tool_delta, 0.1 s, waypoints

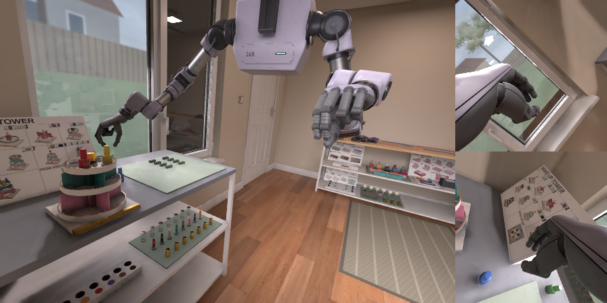R -497 226 893, -6 100 -4, -93 -8 -36, 28, tips 15 25 124, 22 68 125, 5 68 125, -11 40 66, -27 38 60. L 187 55 388, -33 82 -46, 69 54 48, 15, tips 15 -32 124, 22 -62 125, 5 -62 125, -11 -40 66, -27 -38 60. Base. Camera 390, 2 24 97, 100 -8 0

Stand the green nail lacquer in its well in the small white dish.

R448504518501498514501t500499500i500500500m500501500r500500500l500500500 L500500500500500501501t500500499i500500500m500500500r500500500l500500500 B500500500
